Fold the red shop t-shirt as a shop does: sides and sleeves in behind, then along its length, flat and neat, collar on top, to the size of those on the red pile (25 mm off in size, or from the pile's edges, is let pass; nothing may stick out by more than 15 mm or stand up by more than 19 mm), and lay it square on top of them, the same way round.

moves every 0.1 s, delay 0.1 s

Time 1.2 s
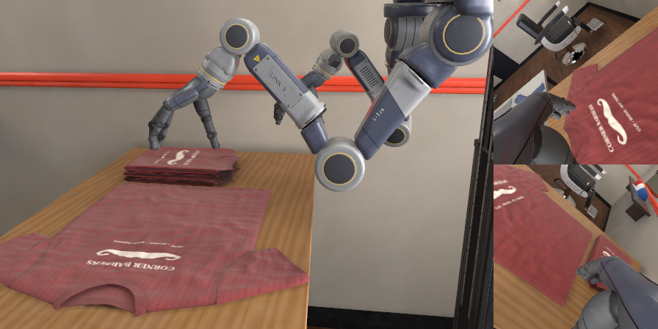C516 R538566589500600500401500513096t515488623i521606624m504606625r487607622l472604602e610574604 L471558494500600500599500488096t515512623i521394624m504394625r487393622l472396602e546565475

hold
hold
hold
hold
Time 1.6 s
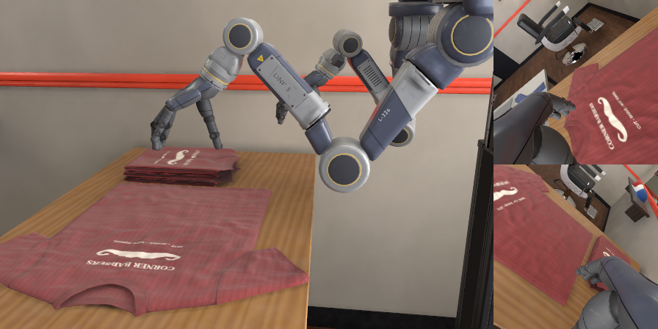C516 R538566589500600500401500513096t515488623i521606624m504606625r487607622l472604602e611573604 L471559494500600500599500488096t515512623i521394624m504394625r487393622l472396602e546564475

hold
hold
hold
hold
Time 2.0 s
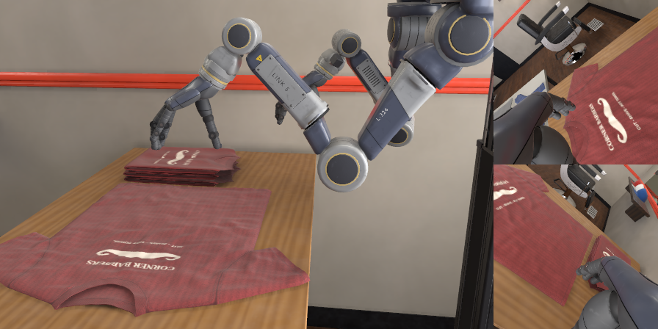C516 R538566589500600500401500513096t515488623i521606624m504606625r487607622l472604602e611574604 L472558493500600500599500488096t515512623i521394624m504394625r487393622l472396602e546564475

R500504500e499504501 L500504500e499504500
R500511500e499511501 L500511500e499511500
R501519500e501518498 L501518500e500518500
R502524499e504523493 L501523499e502522500
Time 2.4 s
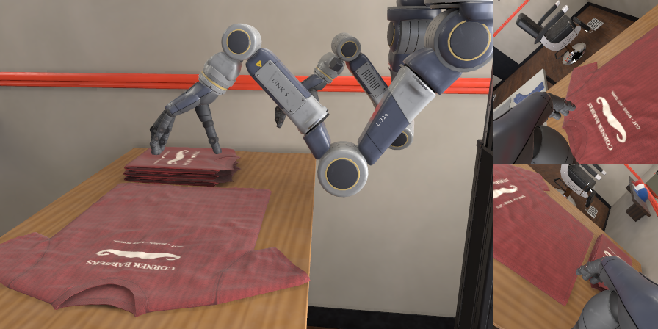C516 R538571589500600500401500513096t515488623i521606624m504606625r487607622l472604602e611578603 L471563494500600500599500488096t515512623i521394624m504394625r487393622l472396602e547569475

R502525499e504524492 L502524499e502523500
R501523500e502522496 L502523499e501522500
R501521500e500521500 L501521500e500521500
R501519500e499520502 L500519500e499520500
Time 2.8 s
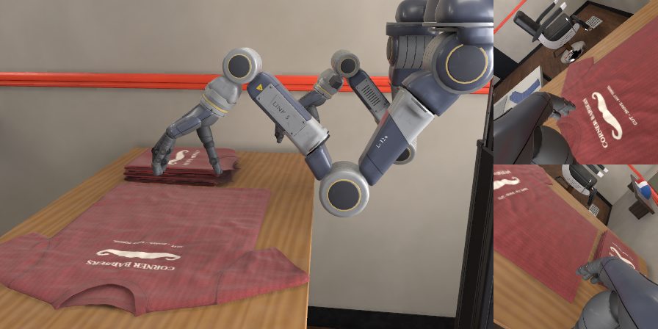C516 R538581589500600500401500513096t515488623i521606624m504606625r487607622l472604602e612588601 L471574493500600500599500488096t515512623i521394624m504394625r487393622l472396602e548579475

R501516499e496517508 L501515500e497518500
R501509499e493511513 L501509499e495513501
L501502499
hold
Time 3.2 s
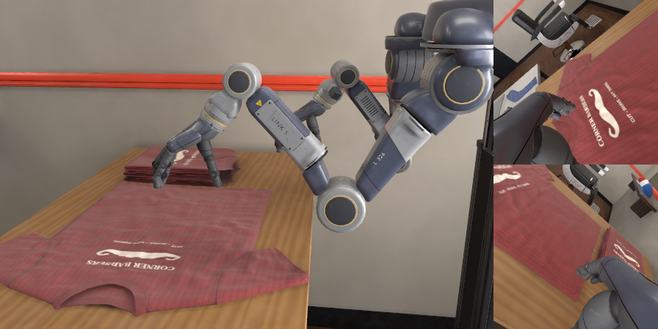C516 R538586589500600500401500513096t515488623i521606624m504606625r487607622l472604602e610594604 L471579494500600500599500488096t515512623i521394624m504394625r487393622l472396602e546584475

hold
hold
R500500500t500501500i500499500m500499500r500499500 L501501499t500499500i500501500m500501500r500501500
R495502503t500509501i500491501m500491500r500491500l500493504 L501504495t500491501i500509501m500509500r500509500l500507504
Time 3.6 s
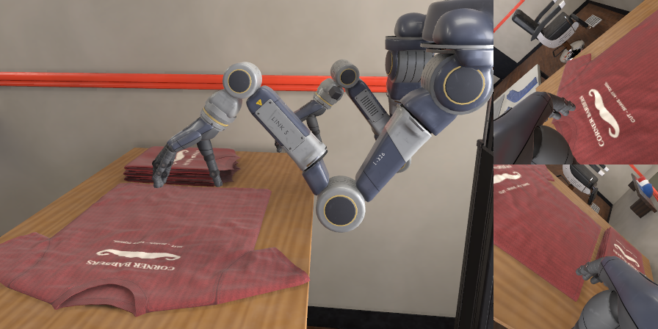C516 R538586589500600500401500513096t515488623i521605624m504606625r487606622l472604602e610593604 L471578493500600500599500488096t515512623i521395624m504394625r487393622l472396602e546584475

R489505505t500511501i500487501m500488500r500488500l500491505 L500507491t500489501i500513501m500512500r500512500l500509505
R484508507t500515501i500486501m500488500r500488500l501491504 L500510488t500485501i500514501m500512500r500512500l501509504
R481509509t500513500i500488500m500488500r500488500l501490504 L500512485t500487500i500512500m500512500r500512500l501510504
R478510511t500511500i500490500m500488500r500489500l500492503 L500513483t500489500i500510500m500512500r500512500l500508503
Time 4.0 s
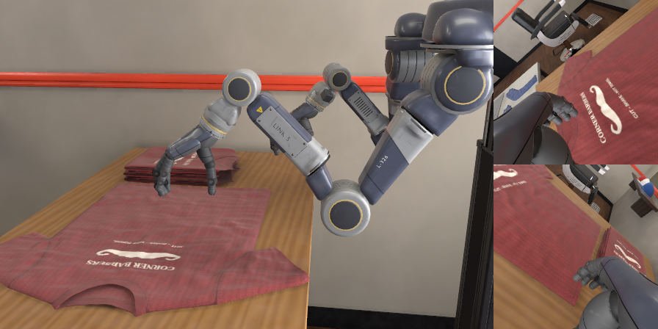C516 R530590593500600500401500512067t515506624i521587626m504589625r488589622l473592608e609593606 L471583488500600500599500488067t515494624i521413626m504411625r488410622l473408608e549586473

R475510512t500509500i500496500m500497500r500493500l500493502 L500515482500501500500t500491500i500504500m500503500r500507500l500507502
R473511513t500503500i500498500m500498500r500498500 L500516480t500497500i500502500m500502500r500502500
R472512513500501501500t500507500i500496500m500498500r500498500l500498500 L500517479t500493500i500504500m500502500r500501500l500502500
R472513514t501518498i500490499m500493499e489493511 L500518478t501482498i500510499m500507499
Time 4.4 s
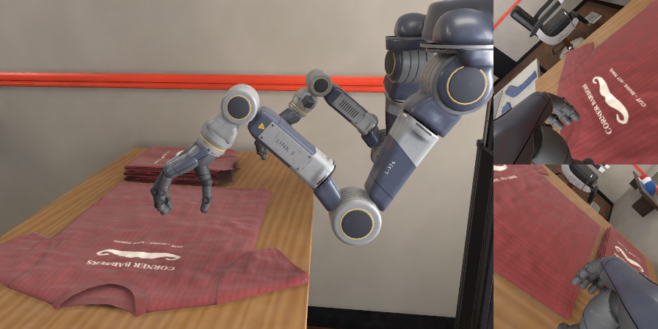C516 R519594598501600500401501513057t515512624i521583626m504586625r488585622l473586610e604591610 L471590480500600500599500487057t515488624i521417626m504415625r488415622l472414610e553589470

R471513514t500503500i500498500m500499500e488492513 L500518478t500497500i500502500m500501500
R471513514t500493500i500503500m500499500 L500517478t500507500i500497500m500501500r500501500
R472512513m500501500 L500517479500501501500m500499500
R473512513i500503500 L500517480i500497500
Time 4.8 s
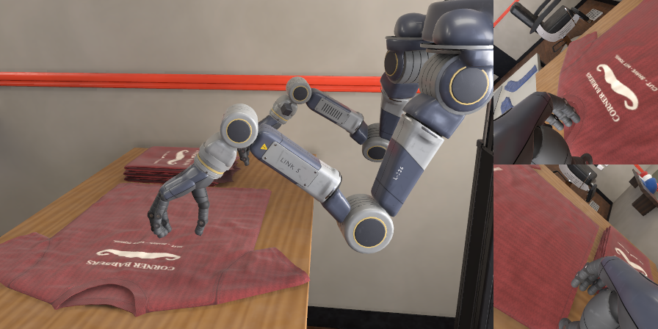C516 R504601605500600500401500513055t515512624i521582625m504583625r488583622l472586610e598587615 L470599470500600500599500486055t515488624i521418625m504417625r488416622l472414610e557592468

R475511512 L500516481
R477510511 L500514482
R480509510500501500500 L501512484
R483507508 L501510488
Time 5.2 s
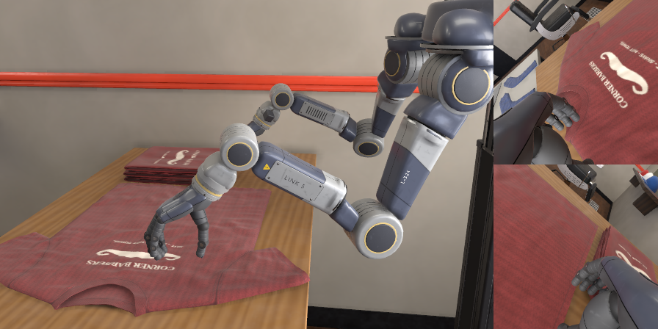C516 R495605610501600500401501514057t515511624i521583625m504583625r488583622l472586610e592584618 L470604463500600500599500486057t515489624i521417625m504417625r488416622l472414610e560593466

R487505506 L500508490
R493502504 L500504494
L501501498
hold
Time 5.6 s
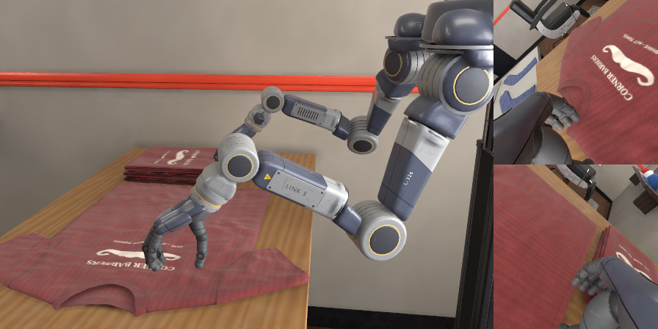C516 R491607611501600500401501514057t515511624i521583625m504583625r488583622l472586610e589583618 L469607460500600500599500486057t515489624i521417625m504417625r488416622l472414610e561594465

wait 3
L501499500
R502499499
hold
hold
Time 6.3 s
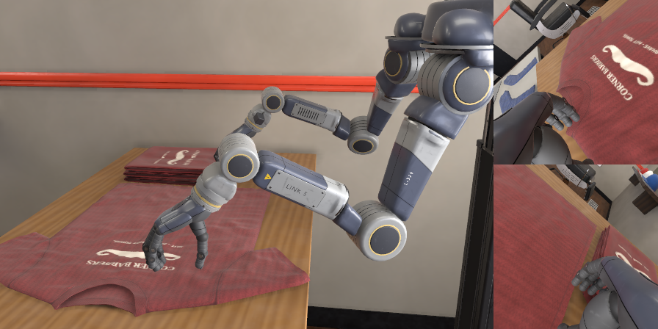C516 R491606611500600500401501514057t515511624i521583625m504583625r488583622l472586610e590583618 L470607461500600500599500486057t515489624i521417625m504417625r488416622l472414610e561594465

hold
R501505500e502500501 L501504500
R502510499e504502498 L502510500
R502515499e505505495 L502515500
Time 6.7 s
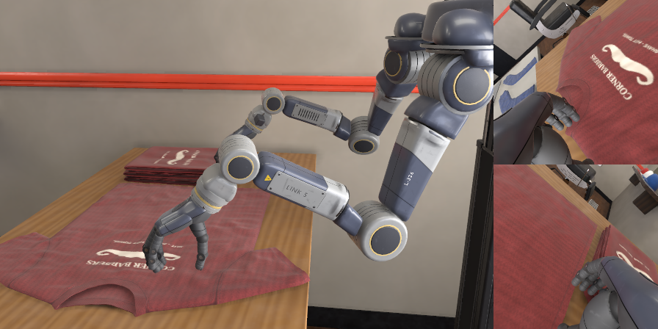C516 R492609611501600500401501514057t515511624i521583625m504583625r488583622l472586610e591584618 L470609461500600500599500486057t515489624i521417625m504417625r488416622l472414610e562594466

R501517498500500501500e505506493 L501517500
R501518499e505506493 L501519500500501499500
R502518499e505506493 L501518501
R502516499e503505494 L501515500
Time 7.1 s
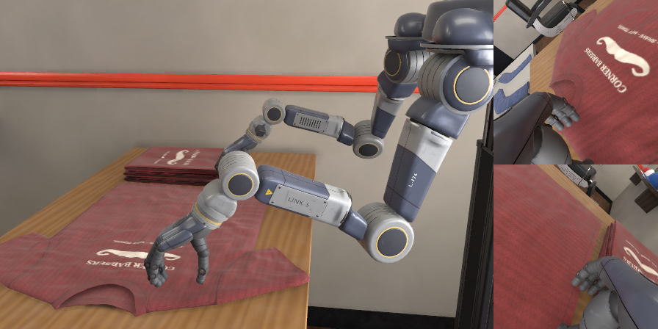C516 R492617611500600500401500514057t515511624i521583625m504583625r488583622l472586610e593586615 L470617461501600500599499485057t515489624i521417625m504417625r488416622l472414610e565595466

R501512499e502503496 L501511500
R501506499 L501506500
L501502500
hold
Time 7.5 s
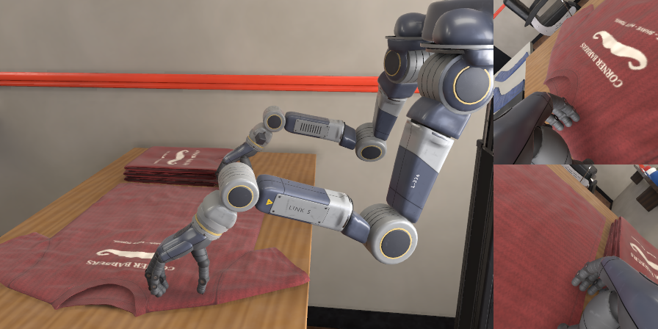C516 R492620611500600500401500514057t515511624i521583625m504583625r488583622l472586610e594587614 L470620461501600500599499485057t515489624i521417625m504417625r488416622l472414610e566596466

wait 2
R501500500 L501501499
R501502500 L501503499
R501503500 L501503500
R501503500 L501503500
